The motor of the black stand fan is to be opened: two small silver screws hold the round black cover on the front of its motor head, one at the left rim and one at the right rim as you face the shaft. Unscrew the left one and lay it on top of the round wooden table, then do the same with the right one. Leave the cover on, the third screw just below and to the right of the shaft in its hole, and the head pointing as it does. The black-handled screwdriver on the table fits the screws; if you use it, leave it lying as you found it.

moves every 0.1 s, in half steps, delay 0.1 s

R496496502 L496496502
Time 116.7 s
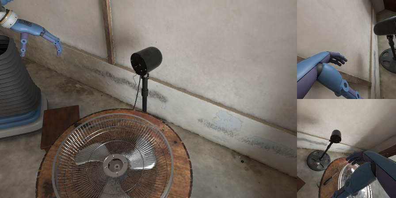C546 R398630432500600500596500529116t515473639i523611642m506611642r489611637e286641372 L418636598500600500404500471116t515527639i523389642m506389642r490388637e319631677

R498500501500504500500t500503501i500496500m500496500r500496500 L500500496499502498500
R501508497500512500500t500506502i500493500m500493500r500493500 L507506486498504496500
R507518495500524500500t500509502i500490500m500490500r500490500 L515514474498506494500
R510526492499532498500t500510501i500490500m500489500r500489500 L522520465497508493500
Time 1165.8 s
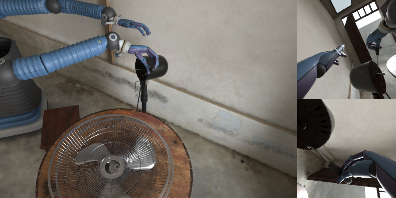C546 R514669458553563443583475550022t515523645i523560642m506561642r489561637e356649423 L489671529543572446421559517000t562380584i533372636m482361634r480375635e343662624

hold
hold
R496496502
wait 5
R501494502501498502500
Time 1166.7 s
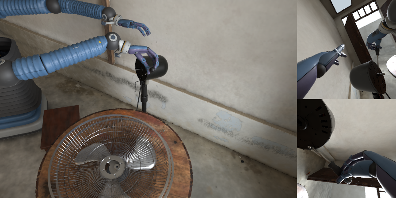C546 R514669458553563443583475550022t515523645i523560642m506561642r489561637e356649423 L489671529543572446421559517000t562380584i533372636m482361634r480375635e343662624

R503494503500496504500
R506494504498496505500
R507494506498496505500
R507494506498494505500
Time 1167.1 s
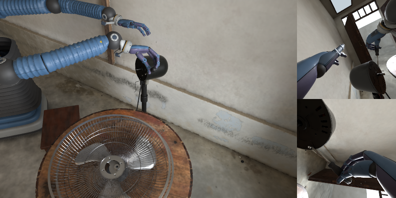C546 R515669459553564444582478553022t515523645i523560642m506561642r489561637e356649424 L489671529543572446421559517000t562380584i533372636m482361634r480375635e343662624

R507492506498494505500
R506494504498494505500
R506494504498494505500
R506494504498496505500i498485495m499491497r500497499
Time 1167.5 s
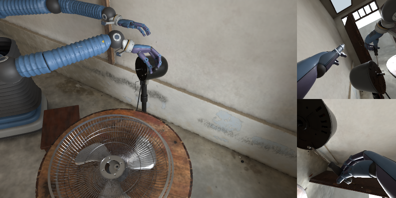C546 R517669460552565446581483557022t515523645i523560642m506561642r490561637e358648427 L489671529543572446421559517000t562380584i533372636m482361634r480375635e343662624

R504494505498496505500
R502494504
hold
hold
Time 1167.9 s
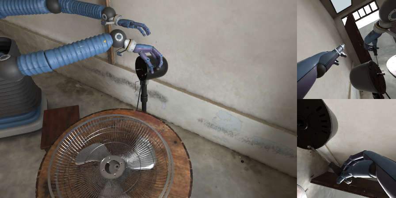C546 R519669460552567446580486559022t515523645i524560642m506561643r489561637e359647429 L489671529543572446421559517000t562380584i533372636m482361634r480375635e343662624

hold
hold
hold
R496496502
hold
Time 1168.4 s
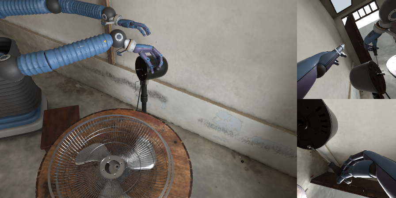C546 R519669460552567446580486559022t515523645i524560642m506561643r489561637e359647429 L489671529543572446421559517000t562380584i533372636m482361634r480375635e343662624

R495496504
R495496504
hold
hold
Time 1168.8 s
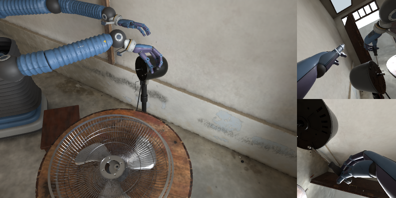C546 R518670460552566446580486559022t515523645i524560642m506561643r489561637e359647429 L489671529543572446421559517000t562380584i533372636m482361634r480375635e343662624

hold
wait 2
R499496503499498503500
R502496504497496503500
R502496506497496503500
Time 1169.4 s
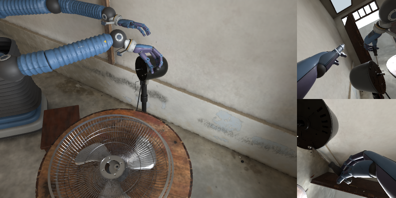C546 R519670460551567446579487560022t515523645i524560642m506561643r489561637e359647429 L489671529543572446421559517000t562380584i533372636m482361634r480375635e343662624

R502496506500496504500
R503496503500496504500
R502496504497496503500
R501494502
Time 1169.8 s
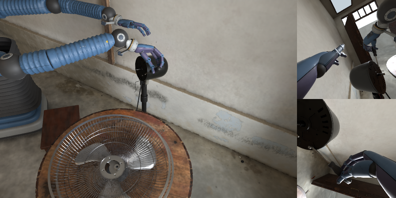C546 R520670461551568447578490562022t515523645i524560642m506561643r489561637e361647431 L490671529543572446421559517000t562380584i533372636m482361634r480375635e343662624

hold
R496494502
R496494502500500500500
hold
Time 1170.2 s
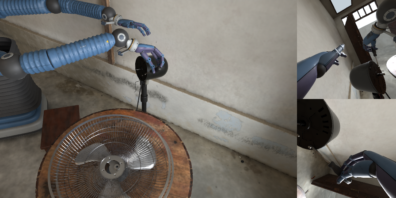C546 R520670461551568447577491563022t515523645i524560642m506561643r489561637e361647432 L489671529543572446421559517000t562380584i533372636m482361634r480375635e343662624

hold
hold
R497494503
R500496504499498503500
Ri497484494m500490496
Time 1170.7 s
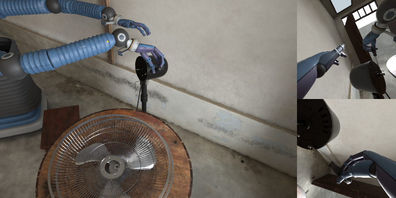C546 R521670461551568447577491563022t515523645i524560642m506561643r489561637e361647432 L489671529543572446421559517000t562380584i533372636m482361634r480375635e343662624

R500496504499498503500
R501494502499498503500
R501494502499496503500
hold
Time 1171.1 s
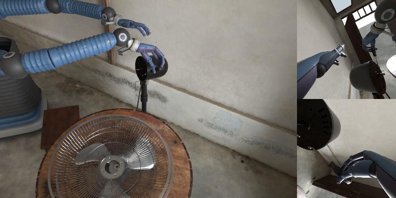C546 R521670462550569447576494564022t515523645i523560642m506561643r489561637e362647434 L490671529543572446421559517000t562380584i533372636m482361634r480375635e343662624

hold
hold
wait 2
R499494503
R499494503499498503500e513502521
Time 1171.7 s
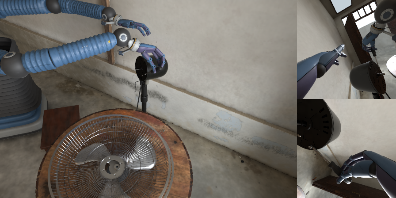C546 R522670462550569448576494565022t515523645i523560642m506561643r489561637e362647434 L489671529543572446421559517000t562380584i533372636m482361634r480375635e343662624

R500496504
R502494504499498503500
R500498504499498503500
R502496504499496503500
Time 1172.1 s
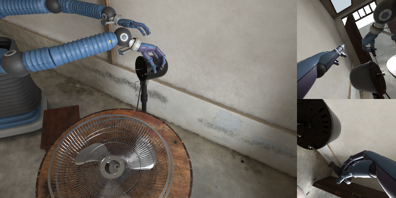C546 R522670462549570448575496566022t515523645i523560642m506561643r489561637e363646436 L489670529543572446421559517000t562380584i533372636m482361634r480375635e343661624

R501494502r500498500
R499494503499498503500
hold
R497494503
